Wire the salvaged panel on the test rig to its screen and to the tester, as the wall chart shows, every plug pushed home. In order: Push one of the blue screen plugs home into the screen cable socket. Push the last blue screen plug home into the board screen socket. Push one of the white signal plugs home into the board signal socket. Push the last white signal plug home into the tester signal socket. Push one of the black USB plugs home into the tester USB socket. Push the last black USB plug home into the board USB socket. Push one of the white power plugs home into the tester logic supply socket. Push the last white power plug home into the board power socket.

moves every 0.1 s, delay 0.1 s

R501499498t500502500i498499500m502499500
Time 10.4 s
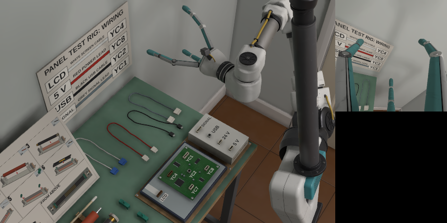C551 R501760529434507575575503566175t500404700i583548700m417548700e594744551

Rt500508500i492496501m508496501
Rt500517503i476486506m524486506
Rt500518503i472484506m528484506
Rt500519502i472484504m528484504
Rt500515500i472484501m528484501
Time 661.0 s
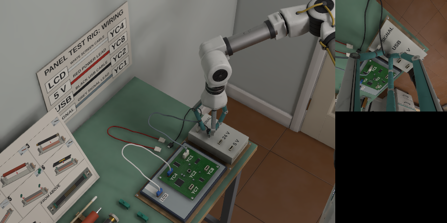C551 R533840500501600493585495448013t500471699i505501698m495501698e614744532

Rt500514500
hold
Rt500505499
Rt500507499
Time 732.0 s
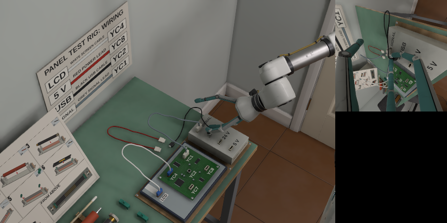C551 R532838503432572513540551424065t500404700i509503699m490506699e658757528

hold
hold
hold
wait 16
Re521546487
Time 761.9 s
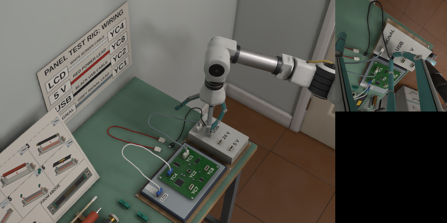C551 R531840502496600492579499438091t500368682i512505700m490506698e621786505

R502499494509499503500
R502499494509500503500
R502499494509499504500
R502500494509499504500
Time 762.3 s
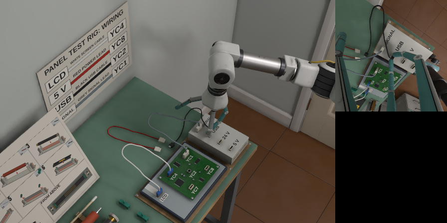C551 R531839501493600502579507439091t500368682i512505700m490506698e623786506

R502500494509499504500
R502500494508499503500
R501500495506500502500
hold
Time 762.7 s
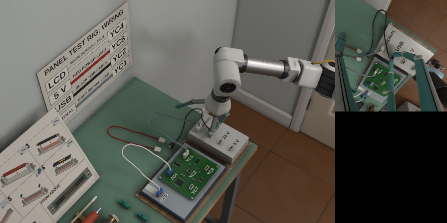C551 R531839500489599512579516441091t500368682i512505700m490506698e625787506

hold
Ri496502500m501499502
Ri494503500m502499503
Ri492503500
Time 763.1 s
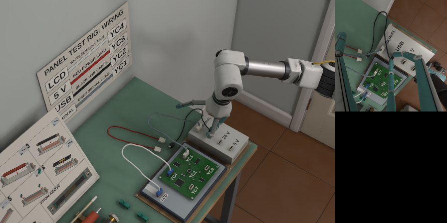C551 R531839500488598514579518441092t500368682i512505700m488506700e625787506

Ri491503499m506498501
Ri491500498m510498498
Ri491498497m514499494
hold
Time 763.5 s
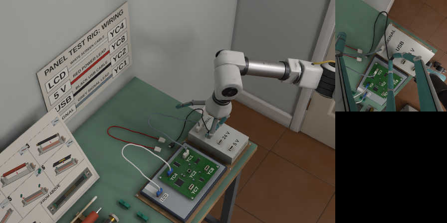C551 R531839500488598514579518441093t500368682i509508701m487505703e625787506

R501499499
Ri498496498m503502497
Ri496494497m504503497
Ri494493495m505503497
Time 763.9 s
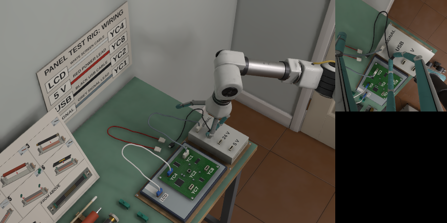C551 R531840500488598514579517441092t500368682i512506700m489505699e625787506

Ri490495495m507502498
Ri488499496m508500499
Ri487504498m510496499
hold
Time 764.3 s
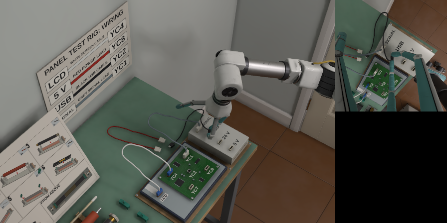C551 R531840500488598513579517441092t500368682i510501697m488510700e625787506

hold
hold
Ri501503502m507495497
Ri502504502m510492495
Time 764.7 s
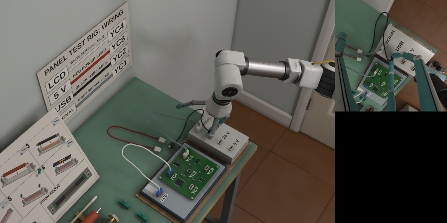C551 R531840500488598513579518441092t500368682i509504699m487508701e625787506

Ri502504502m513491494
Ri497502500m513492494
Ri491499498m510497497
Ri485495495m506503500
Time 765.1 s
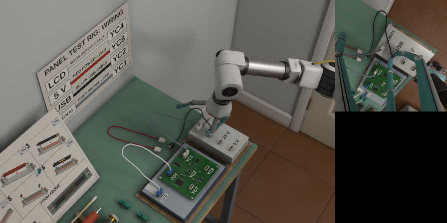C551 R531840500488598513579518441091t500368682i516510702m495499696e625787506

hold
hold
Rm496508502
Ri499495498m491508501
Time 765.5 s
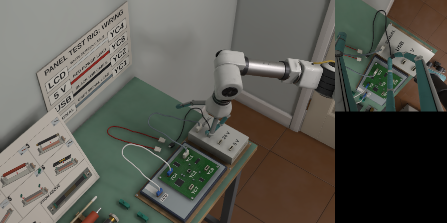C551 R531840500488598513579518441091t500368682i512510701m492500698e625787506

Ri499493496m488510499
Ri501494496m493506497
Ri501498499m498500498
Ri501503502m505497501
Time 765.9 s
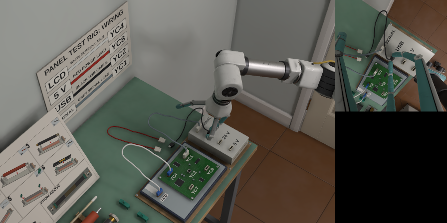C551 R531840500488598513579518441097t500368682i511502697m480510698e625787506

Rm508496502
Ri500503502
hold
Ri499502500m504500500
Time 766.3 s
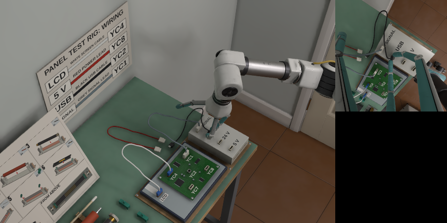C551 R531840500488598513579518441094t500368682i512506700m487506700e625787506

Ri497502500m505501500
Ri496502499m506501499
Ri495501499
Ri494500498m505500498
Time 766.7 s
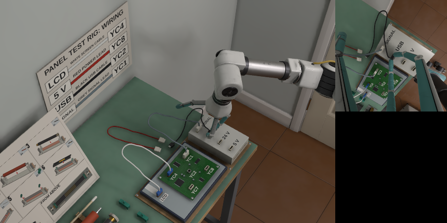C551 R531840500488598513579518441094t500368682i513508700m489507700e625787507

Ri493499497m504499497
Ri492497496
Ri502503498m496504498
Ri508506500m492507500
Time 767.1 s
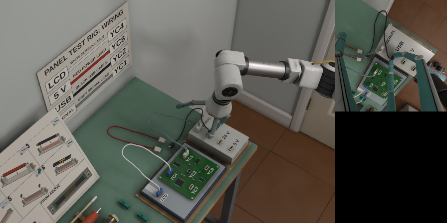C551 R531840500488598513579518441093t500368682i511507699m487506699e625787506

Ri515510501m489510501
Ri511506502m493505502
Ri502500501m499499501
Ri496496501m503496501
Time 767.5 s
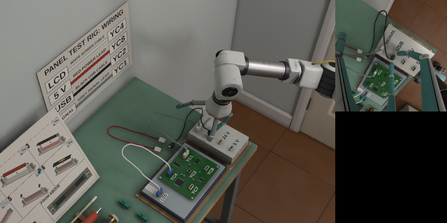C551 R531840500488598513579518441113t500368682i524516700m478515699e625787506

Ri495495500m503497500
hold
Rm501499500
hold
